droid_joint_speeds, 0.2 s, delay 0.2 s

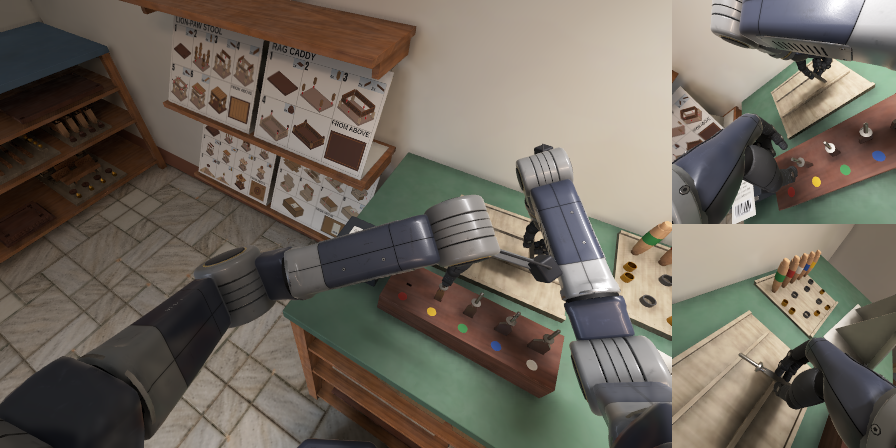R joints 38 50 -45 70 4 -108 105, 547 -408 87, 16 11 -98, -25 -96 -15, 5, tips 16 38 124, 23 58 125, 6 57 125, -10 41 57, -21 41 52. L joints -17 60 -60 82 25 -91 54, 427 -189 160, -5 0 -100, -90 43 5, 17, tips 15 -25 125, 15 -69 126, 6 -43 74, -10 -40 66, -21 -39 60. Torso joints 572. Base. Camera 112 1 649, 65 3 -76, 4 -100 0

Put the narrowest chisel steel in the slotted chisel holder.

[0.40, -0.35, 0.12, 0.83, 0.47, 0.27, -0.49, 1.00, 0.000, 0.000, 0.000, 0.000, 0.000, 0.000, 0.000, 0.000, 0.000, 0.000, 0.000, 0.000, 0.000, 0.000, 0.000, 0.00, 0.01, 0.00, 0.00, 0.00, 0.00, 0.00, 0.82, 0.000, 0.000, 0.000, 0.000, 0.000, 0.000, 0.000, 0.000, 0.000, 0.000, 0.000, 0.000, 0.000, 0.000, 0.000, -0.002, 0.000, 0.000, 0.00]
